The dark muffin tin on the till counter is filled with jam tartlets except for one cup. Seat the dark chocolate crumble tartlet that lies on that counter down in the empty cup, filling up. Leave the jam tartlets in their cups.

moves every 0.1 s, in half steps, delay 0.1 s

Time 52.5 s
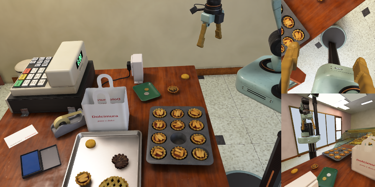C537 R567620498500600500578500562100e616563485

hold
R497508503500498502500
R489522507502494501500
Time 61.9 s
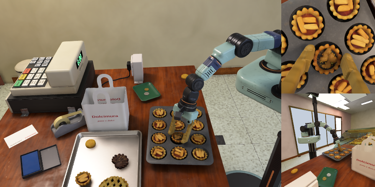C537 R527684425474593475431500572050e583604459

hold
R500500502500500500511
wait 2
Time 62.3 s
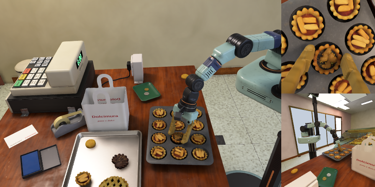C537 R527684425474593475431500572050e583604459

hold
R502500500
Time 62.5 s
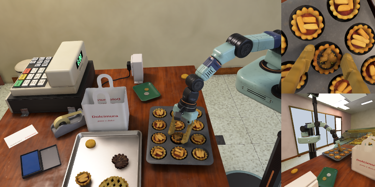C537 R527684425474593475431500572056e583604459

hold
R500494500
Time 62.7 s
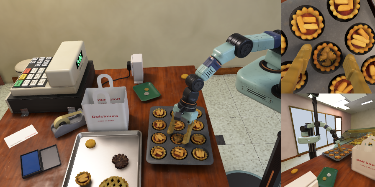C537 R527684425474593475431500572061e583604459

R500486500
R502470501500500500539
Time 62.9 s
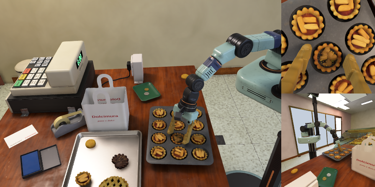C537 R527684425474593475431500572061e583604459

R505454503
R509440504
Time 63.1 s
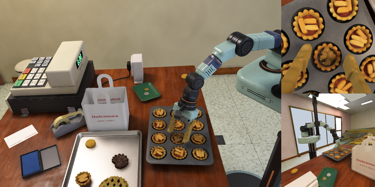C537 R527681425474593475431500572061e584602459

R515438509
R515448509
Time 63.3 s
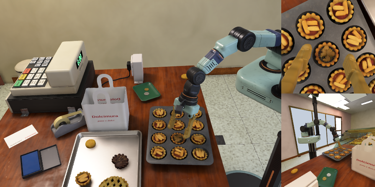C537 R528675426473593475431500572063e585597459

R512464507
R507480502
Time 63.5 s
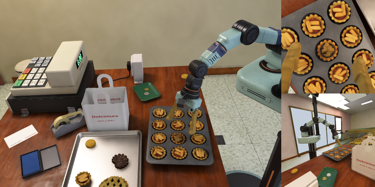C537 R530669427473593475431500572100e587592460

hold
R500500500
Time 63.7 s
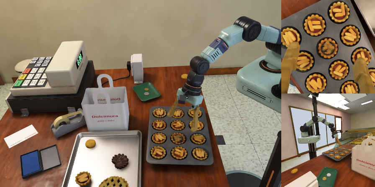C537 R531667427473593475431500572100e588590461

hold
hold
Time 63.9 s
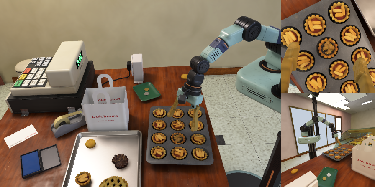C537 R531667427474593475431500572100e588590461

hold
hold
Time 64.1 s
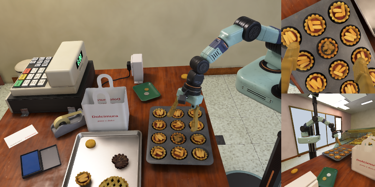C537 R531667427474593475431500572100e588590461

hold
hold
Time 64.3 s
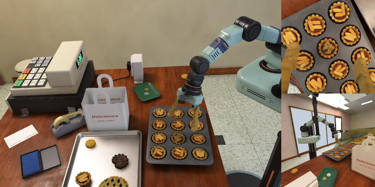C537 R531667427474593475431500572100e588590461

hold
hold
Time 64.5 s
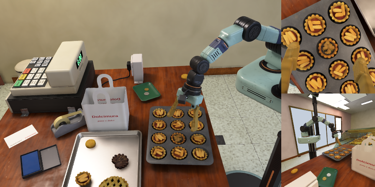C537 R531667427474593475431500572100e588590461

done
